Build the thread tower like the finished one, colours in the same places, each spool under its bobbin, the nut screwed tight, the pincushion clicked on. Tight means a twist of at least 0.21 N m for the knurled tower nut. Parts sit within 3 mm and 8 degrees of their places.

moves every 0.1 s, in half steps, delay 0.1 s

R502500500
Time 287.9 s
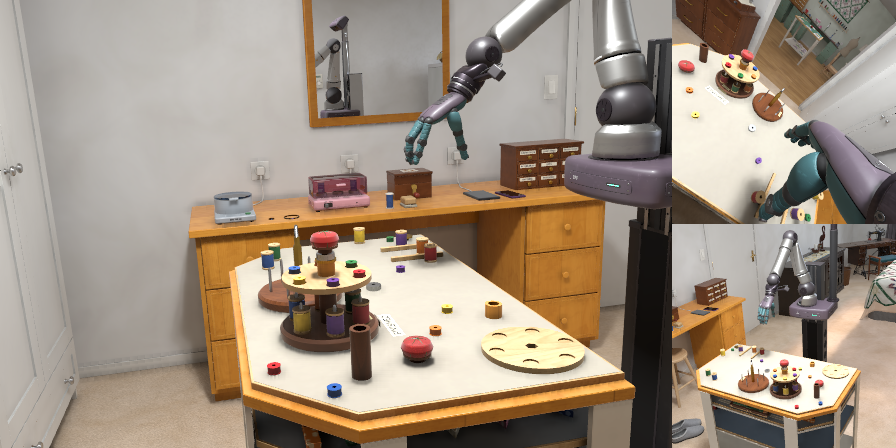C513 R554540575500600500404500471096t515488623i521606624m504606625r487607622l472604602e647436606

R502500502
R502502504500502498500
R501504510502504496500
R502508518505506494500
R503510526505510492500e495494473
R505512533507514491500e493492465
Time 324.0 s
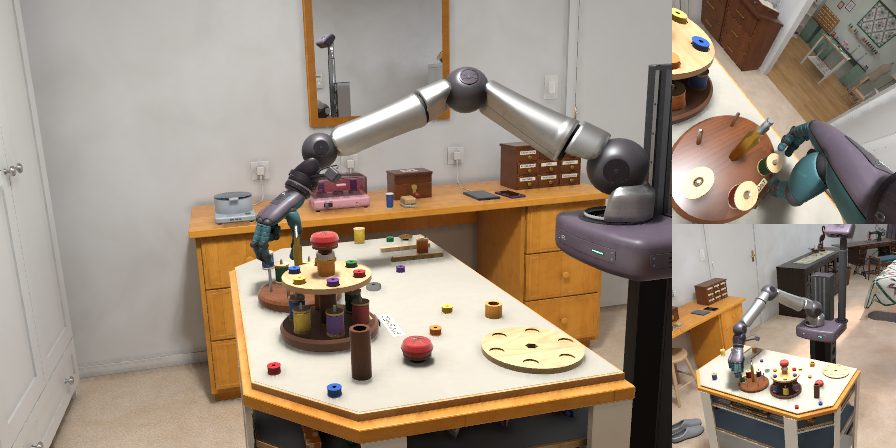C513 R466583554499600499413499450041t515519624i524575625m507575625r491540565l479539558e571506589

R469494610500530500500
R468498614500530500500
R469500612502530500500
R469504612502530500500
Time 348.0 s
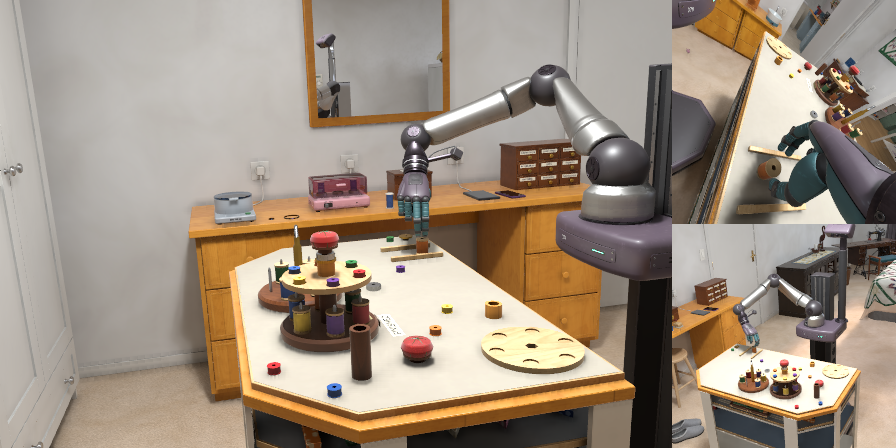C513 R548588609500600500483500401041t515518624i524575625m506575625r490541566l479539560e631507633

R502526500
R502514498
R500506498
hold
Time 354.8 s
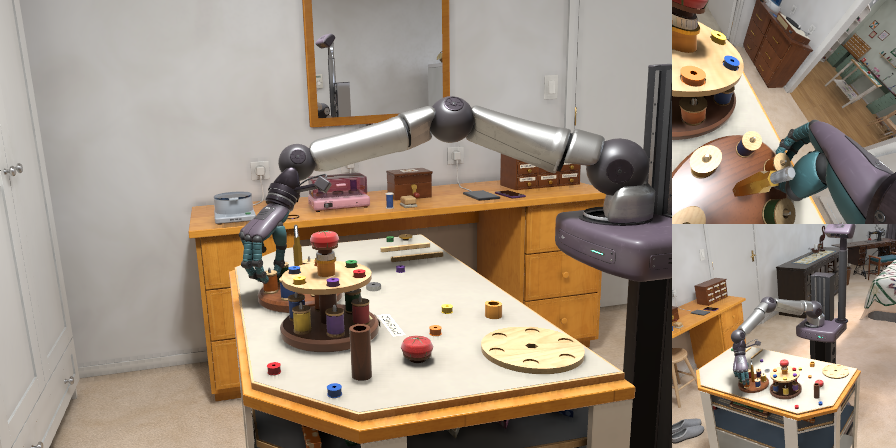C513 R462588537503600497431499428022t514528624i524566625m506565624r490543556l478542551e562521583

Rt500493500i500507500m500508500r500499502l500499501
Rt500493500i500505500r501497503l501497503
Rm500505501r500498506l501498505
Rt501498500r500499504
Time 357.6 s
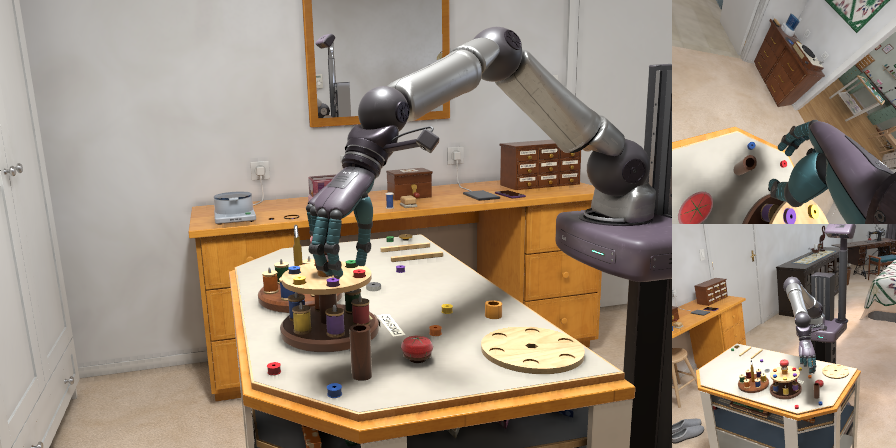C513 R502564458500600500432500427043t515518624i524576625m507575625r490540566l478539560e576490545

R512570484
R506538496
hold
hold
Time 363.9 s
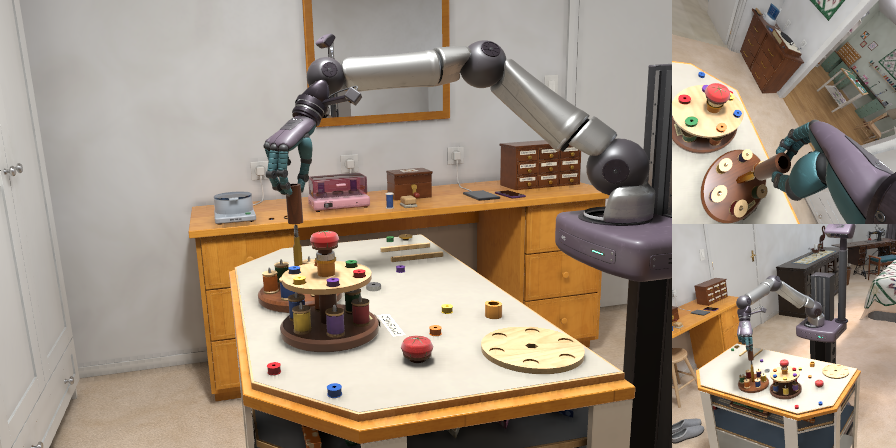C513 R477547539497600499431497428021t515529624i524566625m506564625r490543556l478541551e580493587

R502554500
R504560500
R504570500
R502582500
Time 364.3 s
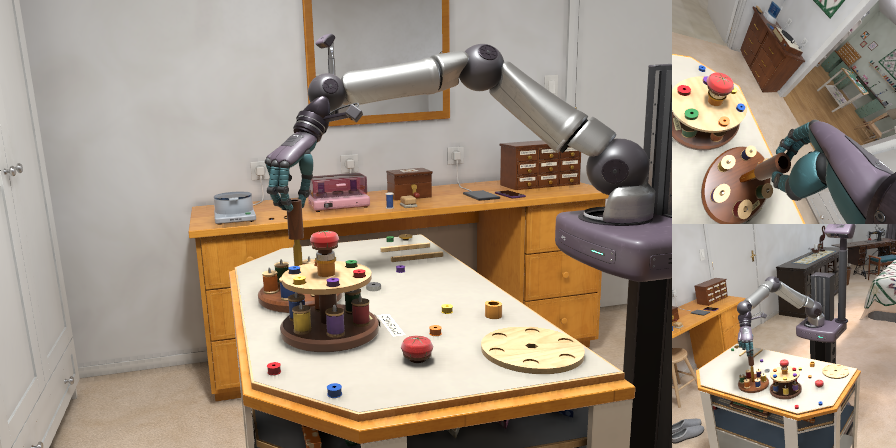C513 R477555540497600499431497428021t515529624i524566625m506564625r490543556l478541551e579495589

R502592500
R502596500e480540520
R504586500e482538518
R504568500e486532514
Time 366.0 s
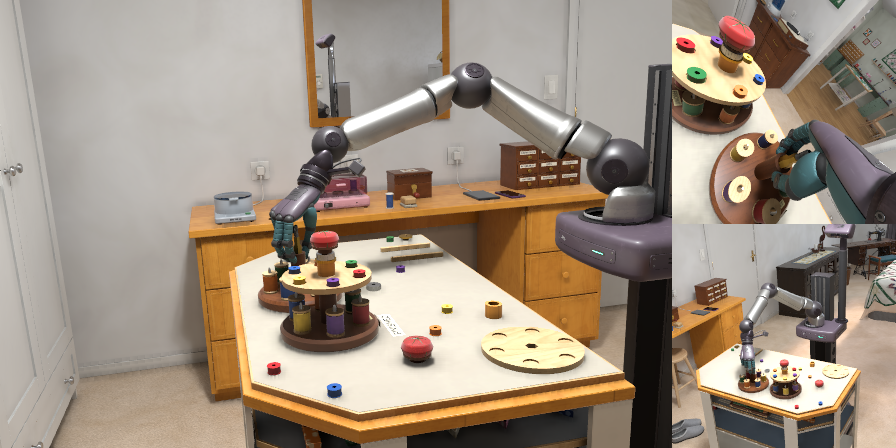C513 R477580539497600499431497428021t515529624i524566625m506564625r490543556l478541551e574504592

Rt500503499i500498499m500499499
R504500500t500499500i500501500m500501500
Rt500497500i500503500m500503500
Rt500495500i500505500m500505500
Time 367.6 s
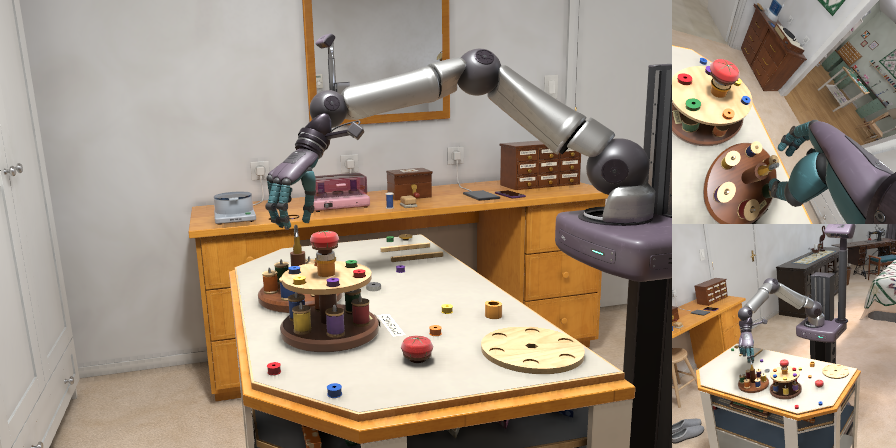C513 R477560539497600499431497428042t514518624i524575625m506575625r490541565l479540559e578496590

R502448498r500500501
hold
hold
hold
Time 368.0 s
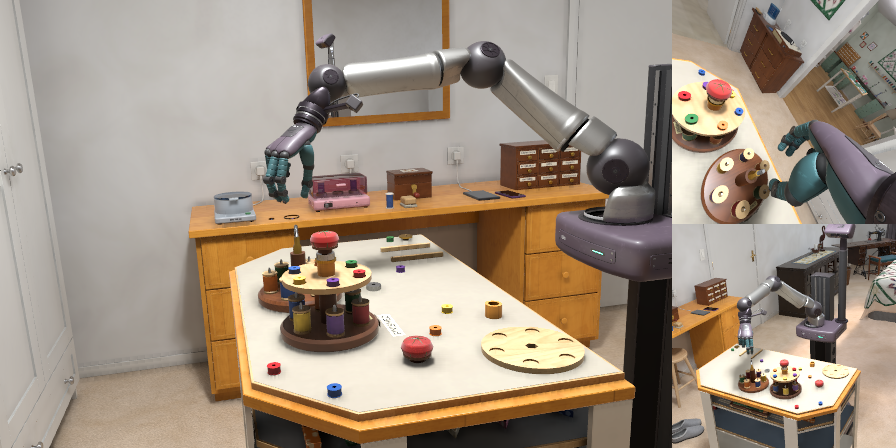C513 R477549539497600499431497428042t514518624i524575625m506575625r490540566l479539559e580493587

hold
B496498500
B485493501
B470487501
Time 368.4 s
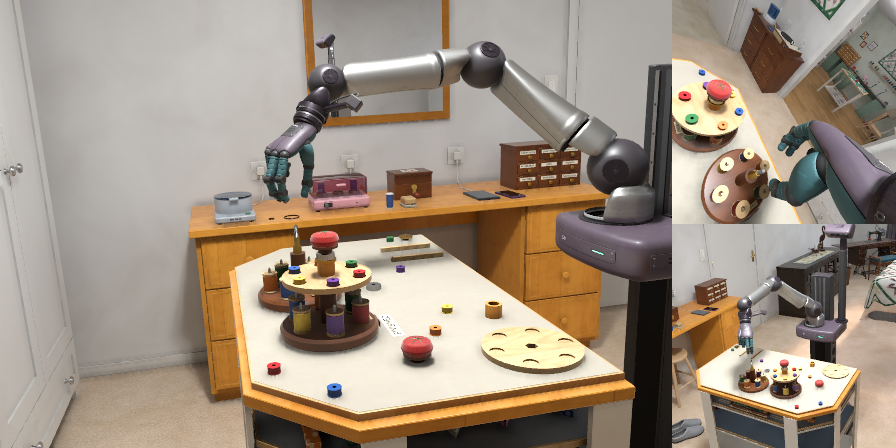C513 R477549540497600499431498428042t514518624i524575625m506575625r490540566l479539559e580493588

B458483502
B452481502
B454481502
B463484501
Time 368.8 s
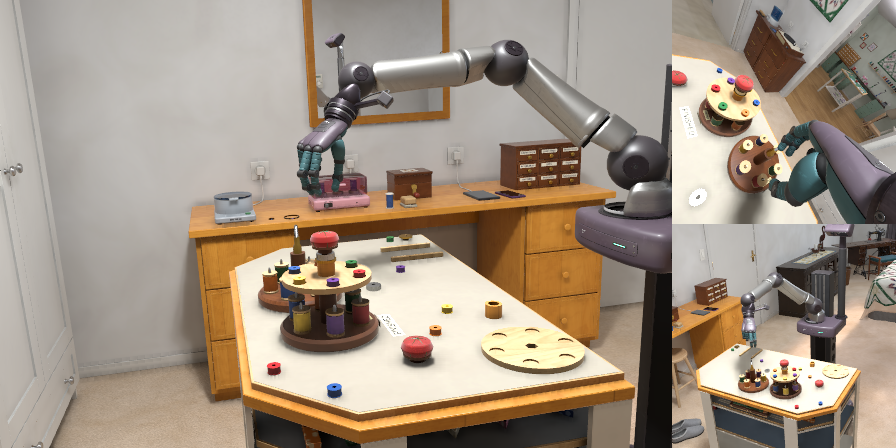C513 R495549550497600499431497428042t514518624i524575625m506575625r490540566l479539559e595493597

B477490501
hold
R498500496500500500500
hold
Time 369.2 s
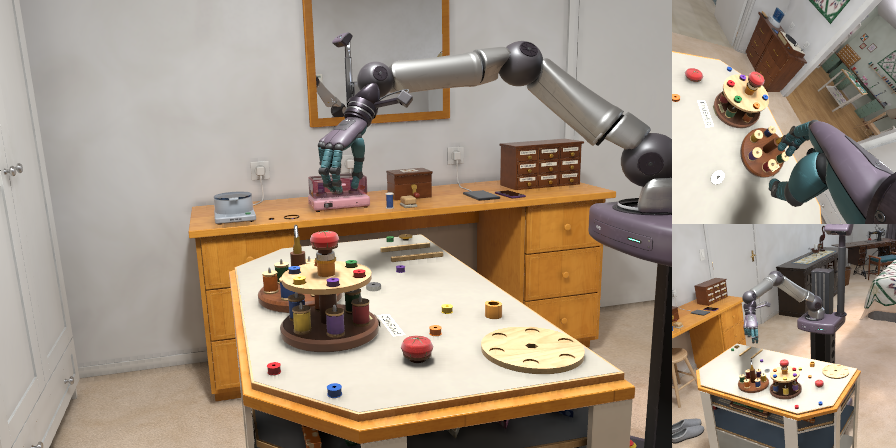C513 R502549555497600499431497427042t514518624i524575625m506575625r490540566l479539559e604493604

hold
hold
hold
hold
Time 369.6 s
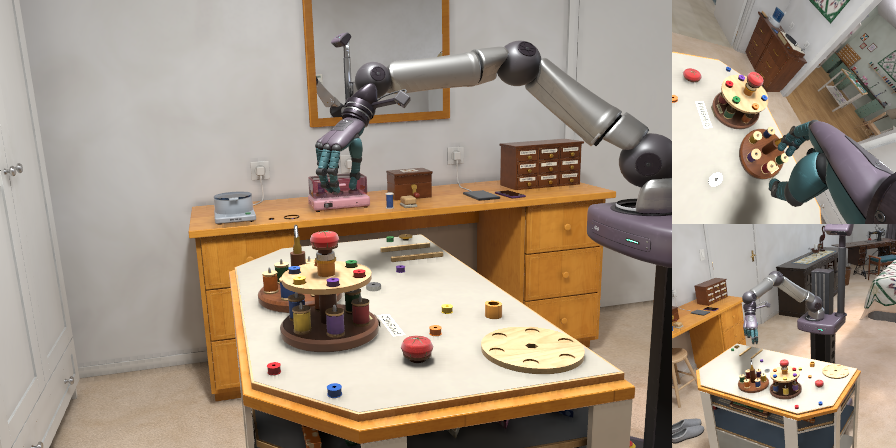C513 R501549555497600499431497427042t514518624i524575625m506575625r490540566l479539559e604493604

R502500498
hold
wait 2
R512484486500496500500t501491500i500509500m501509500
R527474469500490500500t501485500i500515500m501515500
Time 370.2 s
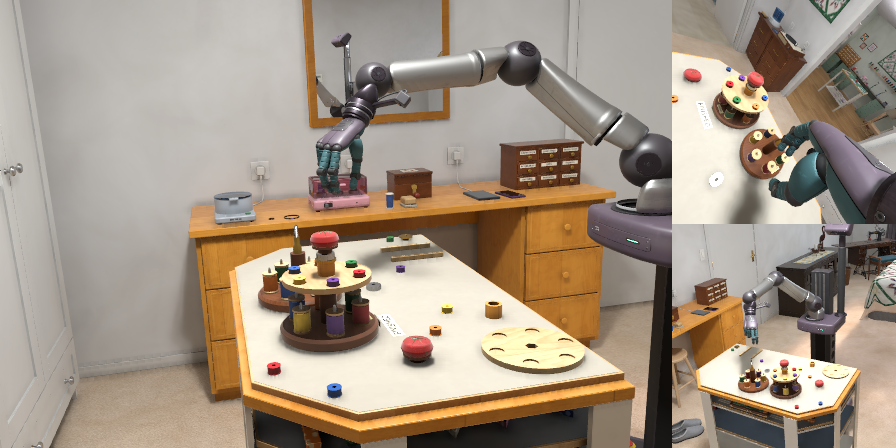C513 R501549554497600499431497427042t514518624i524575625m506575625r490540566l479539559e604493604

R547478441500480500500
R564494419500472500500m500507500
R572512408500468498500
R576524404500466498500
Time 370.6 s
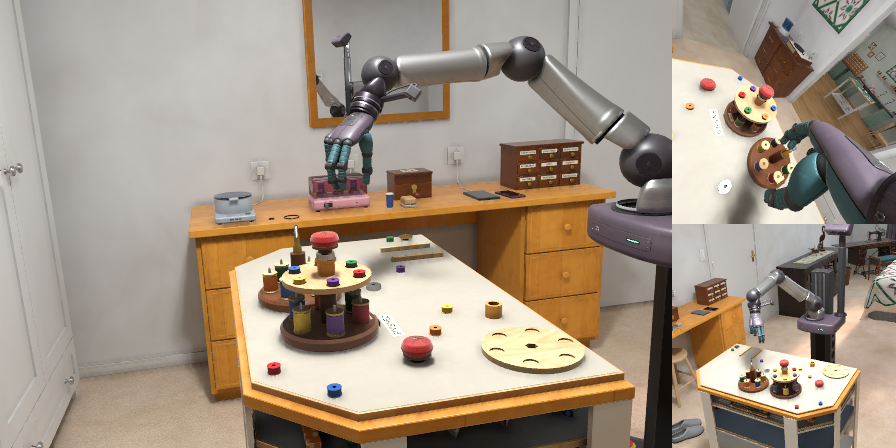C513 R508546546497600499439497421070t515504624i524590625m507590625r490540566l479539559e606490603

R576534404500468498500
R576538404500468500500
R574540406500468500500
R574542406500468500500e482512488
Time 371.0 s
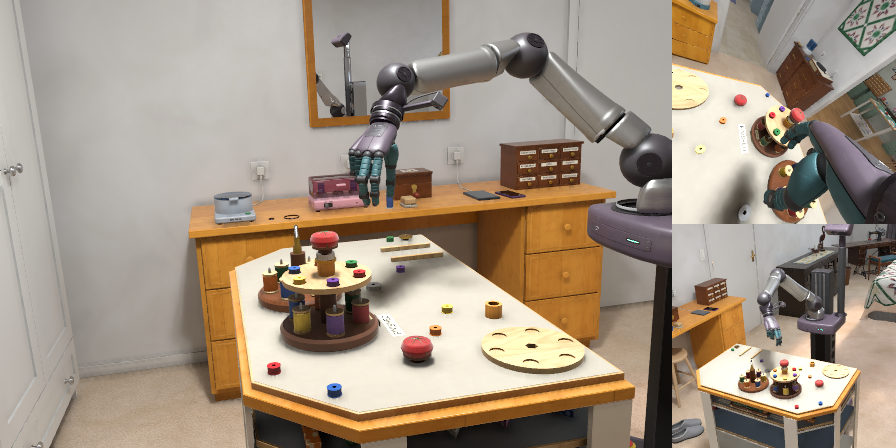C513 R520552530498600499455498411071t515504624i524590625m507590625r490540566l479539559e606489601

R574544408500468498500
R574546408500468498500
R574546408500468500500
R574548408500468500500
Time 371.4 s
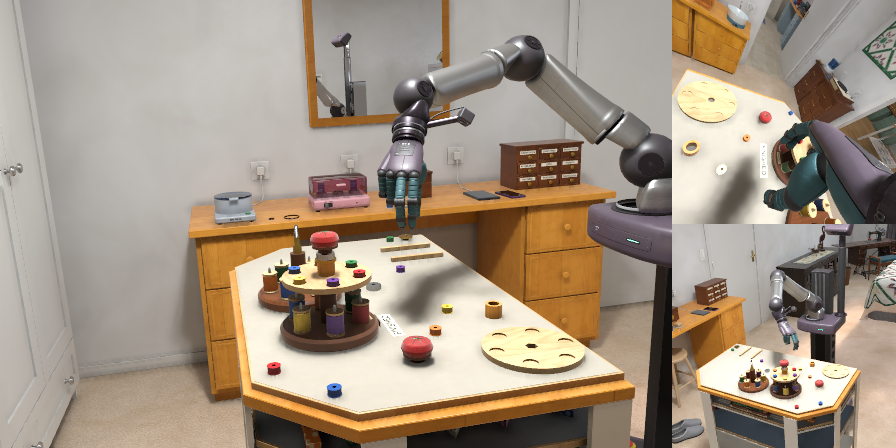C513 R533559513499600499473499404071t515504624i524590625m507590625r490540566l479539559e603491598

R574546408500468500500
R572548408500468500500
R572548408500468500500
R572550410500468500500
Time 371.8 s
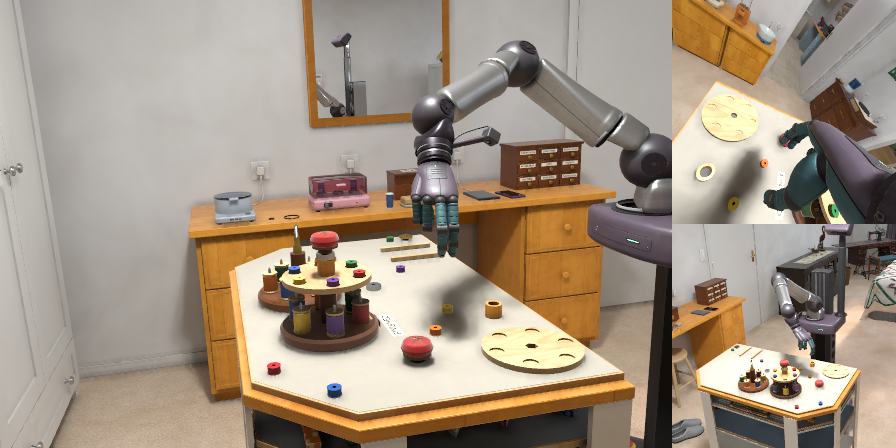C513 R545568497499600499492499400071t515504624i524590625m507590625r490540566l479539559e598494592

R572550410500468498500
R572550410500470500500
R572550410500470500500
R572550410500470500500
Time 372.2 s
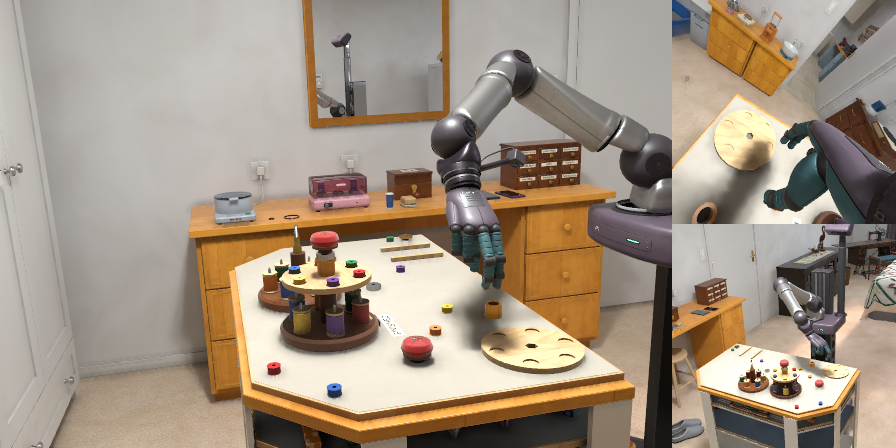C513 R557577481500600499511499401071t515504624i524590625m507590625r490540566l479539559e592499582

R570552411502470500500e470550425
R568554415502470500500e472554423
R560550425500474500500e477550432
R549544441500478500500
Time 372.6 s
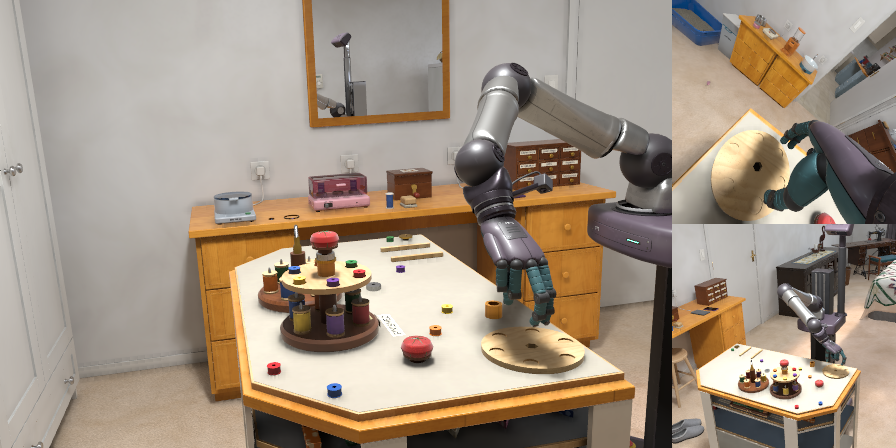C513 R569586465500600500528500404071t515504624i524590625m507590625r490540566l479539559e587507569

R531528467
hold
R504502498
R502498502498500500500
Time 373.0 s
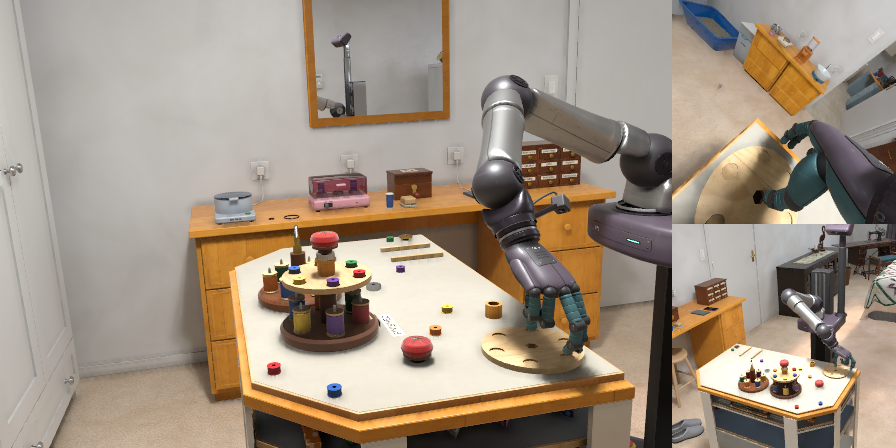C513 R575592458500600501538501407071t515504624i524590625m507590625r490540566l479539559e586511562

hold
hold
R502514502
R502530502
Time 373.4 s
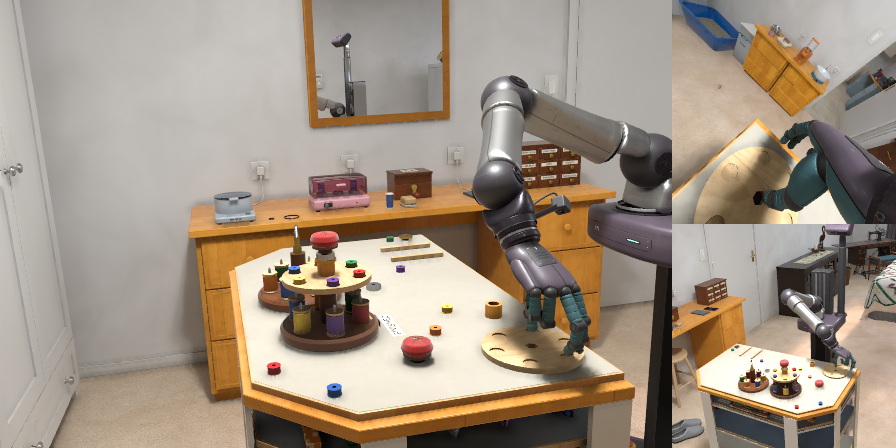C513 R575592457500600500538500407071t515504624i524590625m507590625r490540566l479539559e586512562

R502538502
R502534502
R502526504
R502518504
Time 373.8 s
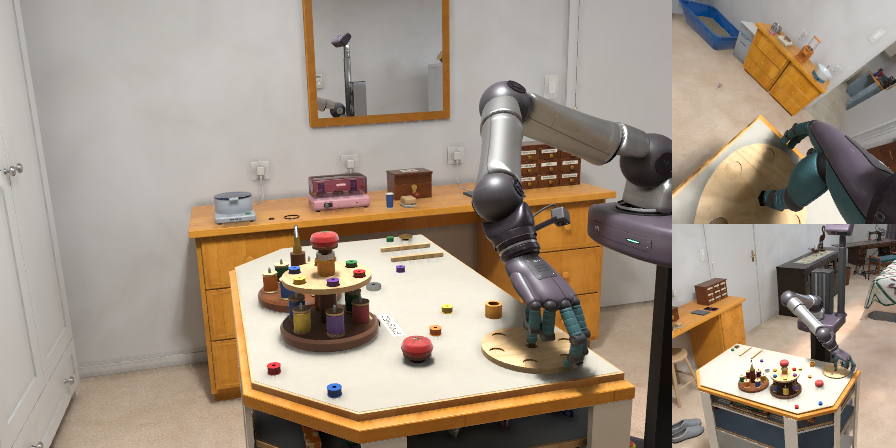C513 R575597457500600500537500407071t515504624i524590625m507590625r490540566l479539559e584515561

hold
R502504502
hold
Rt500506500i500494500m500495500
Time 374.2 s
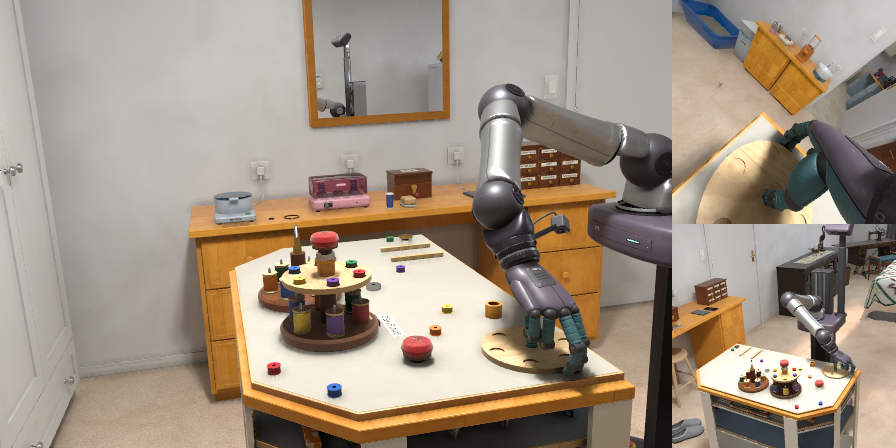C513 R575600458500600500537500407071t515504624i524590625m507590625r490540566l479539559e584516561

hold
Rt500502500
Rt500504500i500499500m500499500r500500499
Rt500507500i500497500m500498500r500500497l500500498
hold
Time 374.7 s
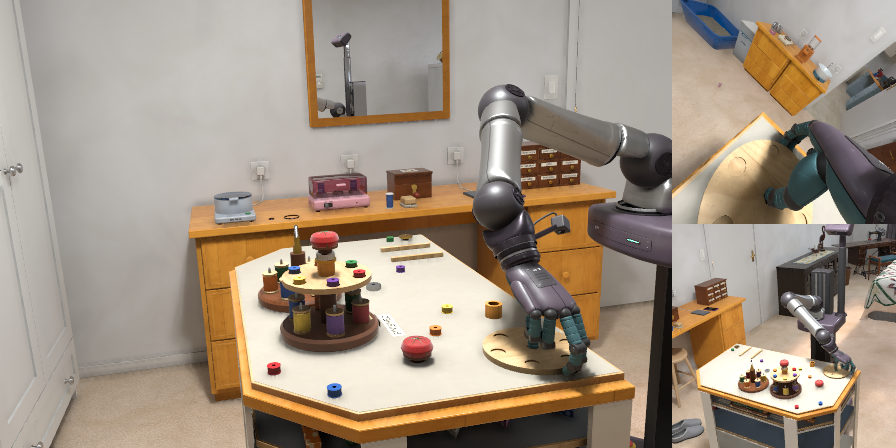C513 R575600457500600500538500407066t515507624i524586625m507589625r490540566l479539559e584516561

R508500510500498500500t500507500i499496500m500496500r500500497l500500497
R520500522500492500500i499495500r500500497
R537498543502484500500r500500497l500500498
R555498561502476500500t503505500i500494500l500501498
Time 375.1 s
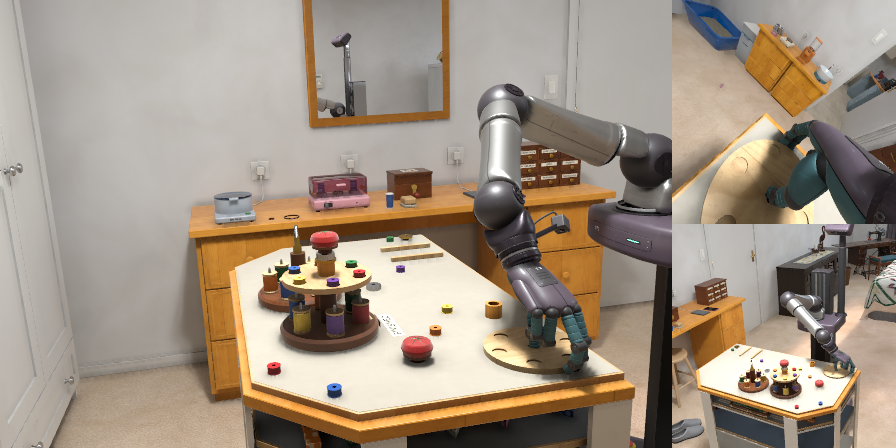C513 R577600459500600499540500408063t514509624i523586625m506587625r490540562l479539556e584516562

R568498575500470500500
R574500582500468500500r500501499l500501498
R566500575500470500500
R551500557500478500500
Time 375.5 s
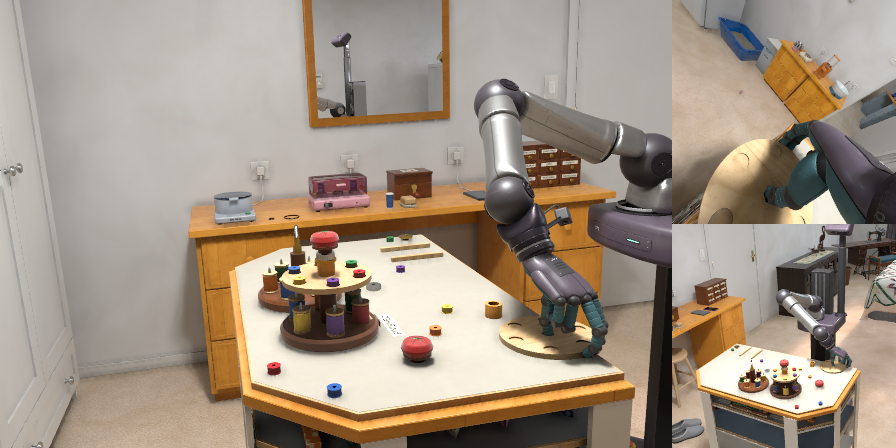C513 R588600471500600500555500416062t516508624i524586625m506586625r490541560l478541554e584513571

R531498537502486500500
R518498518
hold
Rt500505500m500497500r499501499
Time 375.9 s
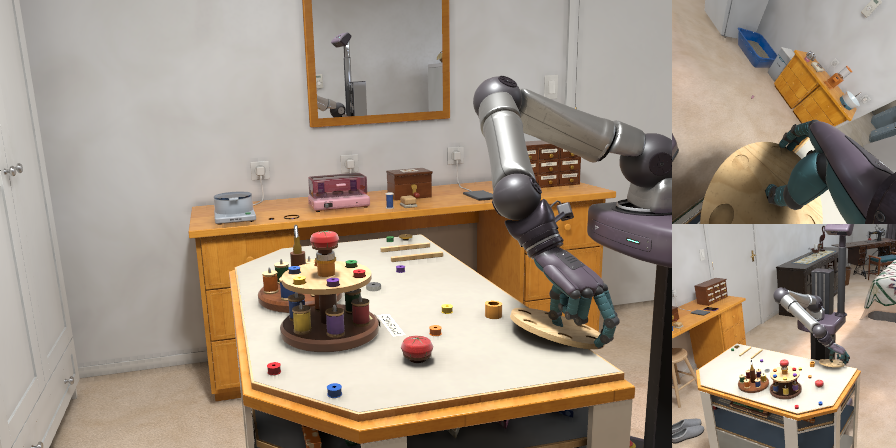C513 R593600477500600500561500421058t516511624i524581625m506586625r490541560l478541553e585512576

Rr499500500l501500501
Rt499503500r500500501
Rt499502500m500498500r500499502l501499502
R500496500r500500502l500499502
R502490500i500501500m500499500r500500502l500499502
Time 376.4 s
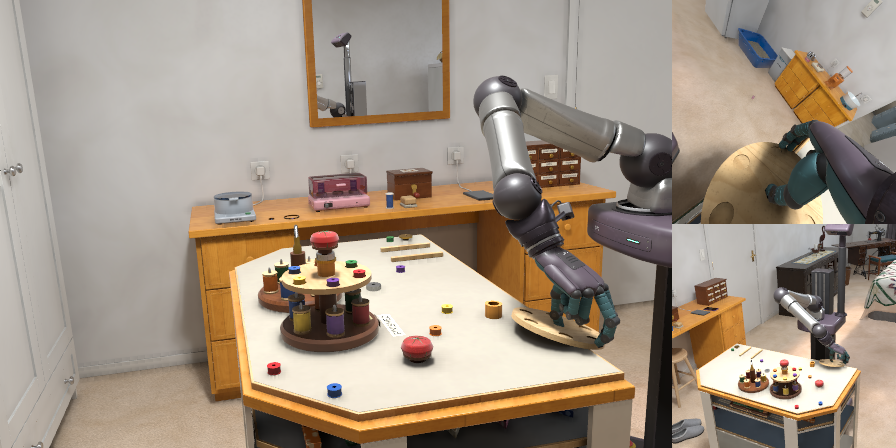C513 R593600477500600500561500421057t516511624i523581625m506585625r490541561l479540555e585512576

R502482500t500502500r500500502l500500502
R502476500t500501500
R502474502i500499500m500501500r500500499l500500499
R500474502t500494500i500506500m500505500r500500499l500500499
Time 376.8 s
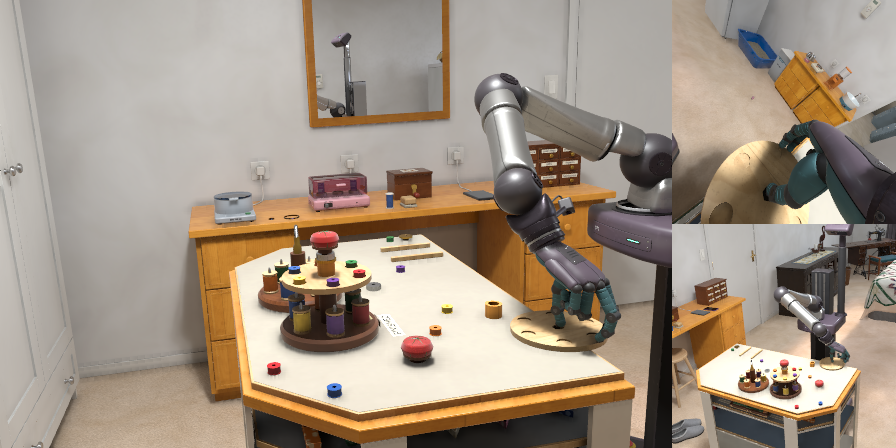C513 R593597477500600500561500421056t515512624i524581625m506585625r490541563l478540557e586511576

R500472504t500491500i500509500m500506500r500499501l500500501
R500470504r500500502l501499502
Rr500500502l501499502
Rr500500502l500500502
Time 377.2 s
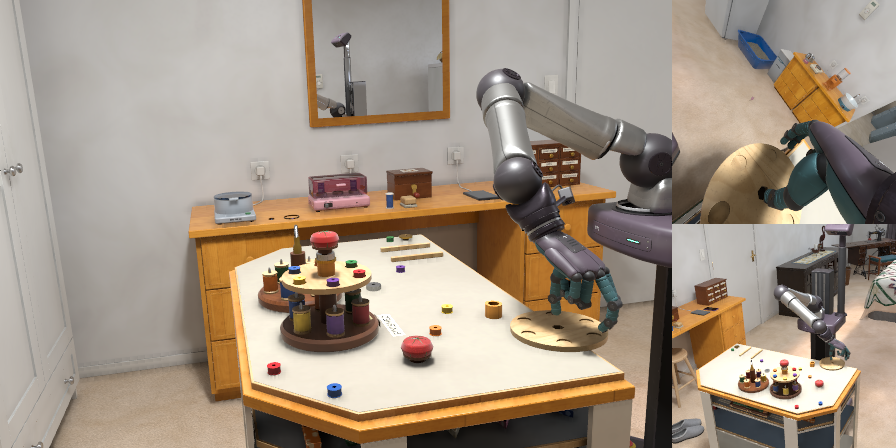C513 R593592477500600500561501421071t515504624i524590625m507590625r490541564l479539558e587508577

R502496502
Rl500500501
Rr500500501
hold
R502492500502498502500t500513500i500486500m500488500
R506480498510498508500
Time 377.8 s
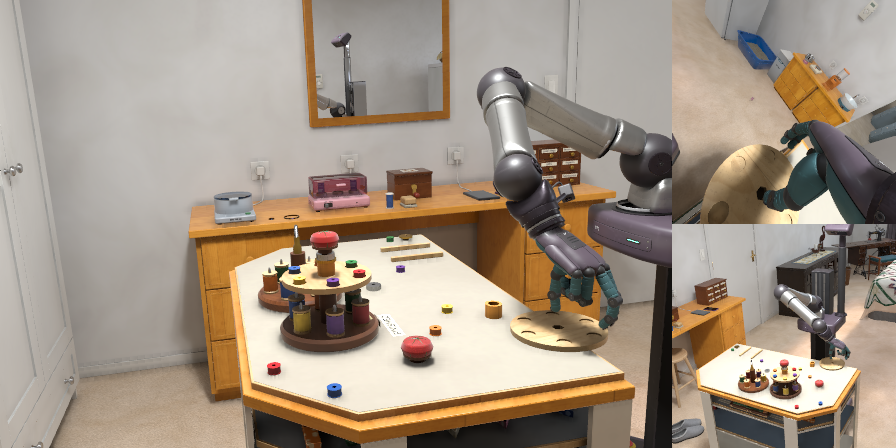C513 R593592477500600501561501421072t515503624i524590625m507590625r490540566l478539559e587507577

R510474494520496516500t500512500i500487500m500488500
R516476490528496523500t500509500i500495500m500495500
R520484484533494527500t500502500i500496500m500496500
R520490484535494531500t500502500m500496500
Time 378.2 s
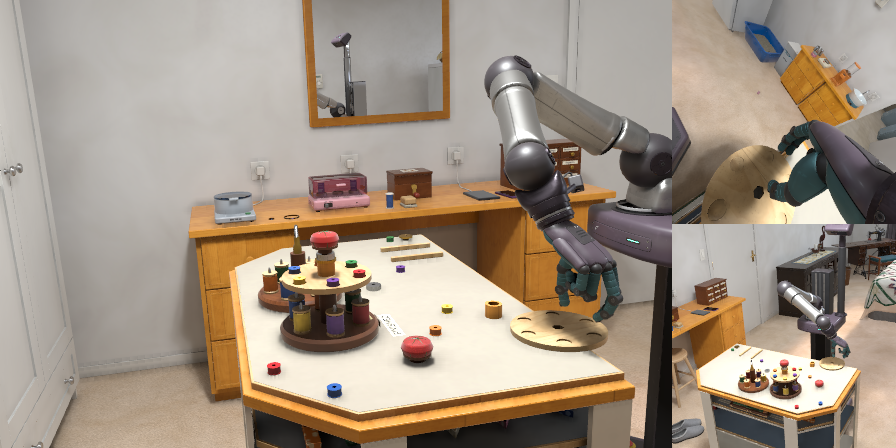C513 R594589476492599510562512423043t515517624i524575625m507577625r490540566l478539559e591500571

R520494484535494531500i500500501m500499500e546458409
R520498486535494533500t500505499i500498500m500498500r500500498l501500499e546468411
R520500488535494533500t500502500i500499500m500499500r500499500l501500500
R520502488535494533500t500505499i500497499m500497499r500500498l500501498
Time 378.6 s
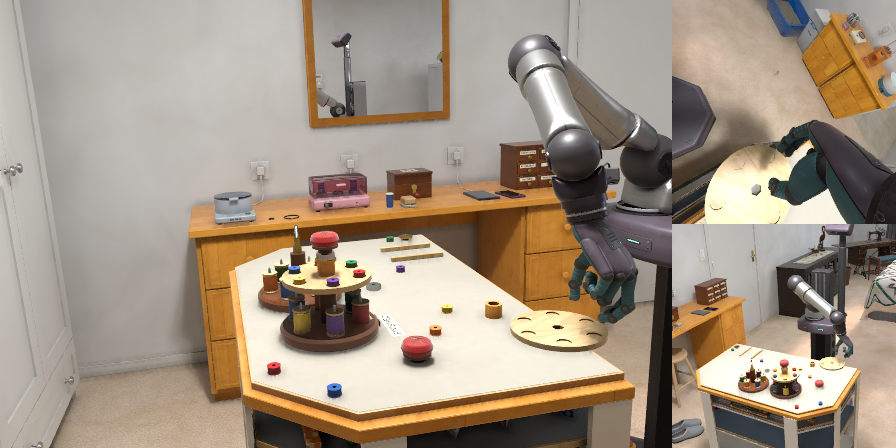C513 R597588474475592530560539431038t515520624i524573626m506574625r490540566l479539559e599492556

R520502488535494533500t500501500i500499500m500499500r500500501l500500501
R520506486535494533500t500499500i500501500l500500501
R520506486535494533500
R520508488533494535500
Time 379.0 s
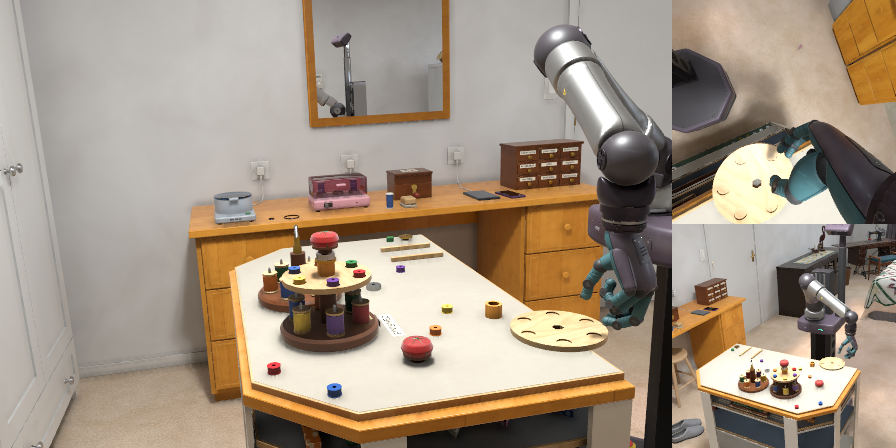C513 R599588473457577547553563444034t515523624i524571625m506572625r490540566l479539559e607490540

R520510488533492535500
R520512490533492535500
R520514488533494535500
R520516490533494535500
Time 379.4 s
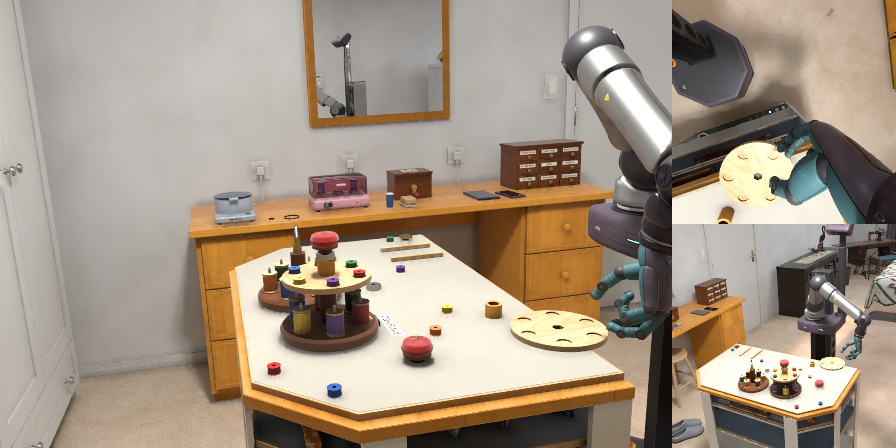C513 R602589471441556558540583460036t515521624i524572625m506572625r490540566l479539560e615493526

R520518490533494535500
R520522490533492535500
R518530490531492537500
R518538490531492537500
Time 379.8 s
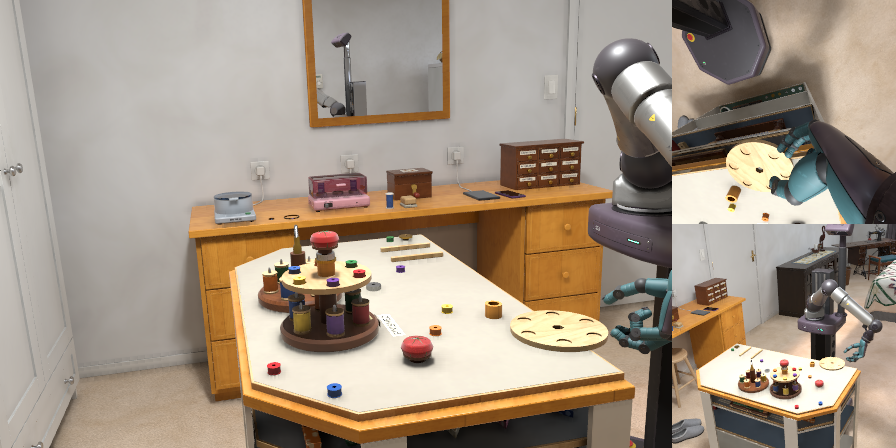C513 R604591469430531565523595480036t515521624i524572625m506572625r490540566l479539560e623500512

R516550492527494533500e541580431
R514560496523496527500
R510554498516496518500
hold
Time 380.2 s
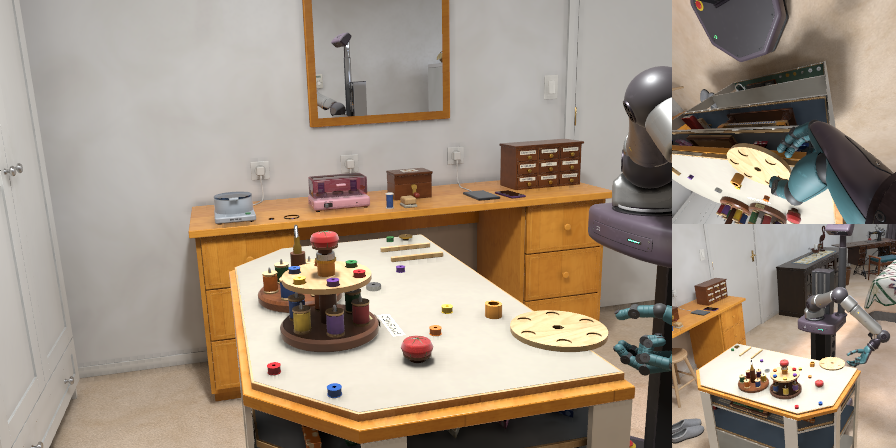C513 R607598467425505565504600497036t515521624i524572625m506572625r490540566l479539560e630513500

hold
R502502504
hold
hold
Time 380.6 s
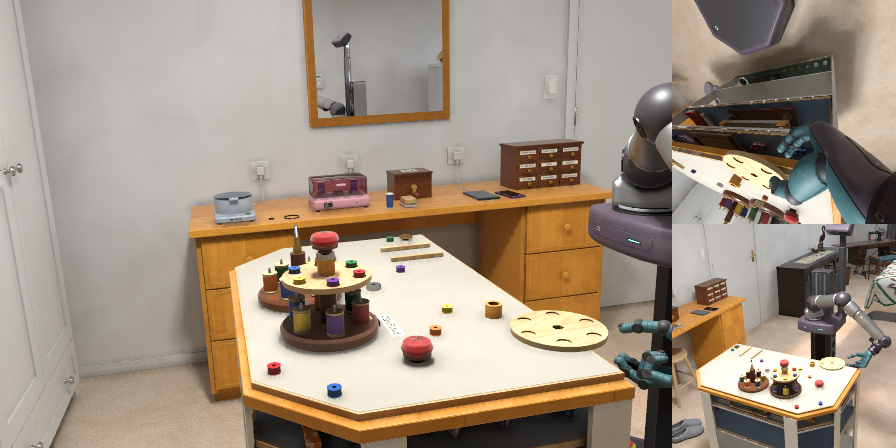C513 R607602467424499564500600500036t515521624i524572625m506572625r490540566l479539560e632517497

hold
hold
R500498502
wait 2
R488498514
R473498525
R463498535
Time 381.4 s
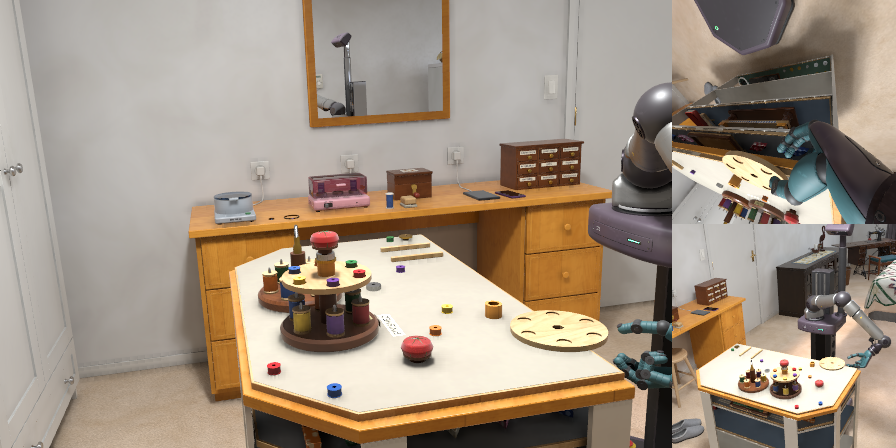C513 R607603467424500564500600500036t515521624i524572625m506572625r490540566l479539560e632517497

R463498535
R471498529
R480498520
R490498512
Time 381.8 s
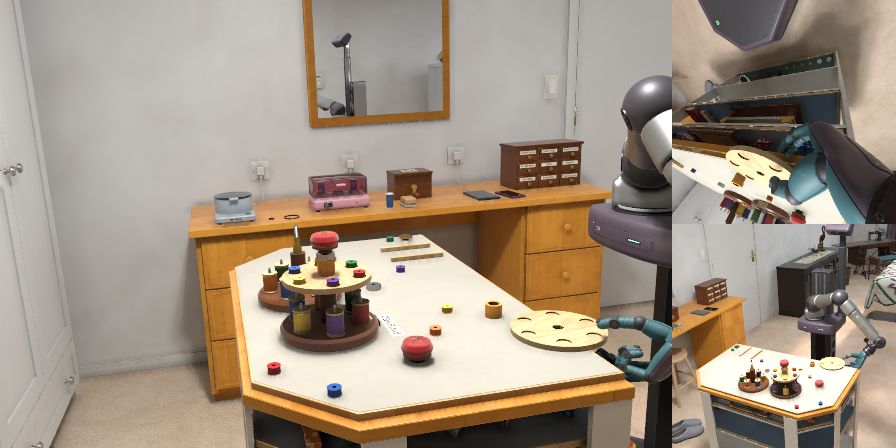C513 R601603473424500564500600500036t515521624i524572625m506572625r490540566l479539560e628514500

hold
hold
Rt500504500i500496500m500496500
hold
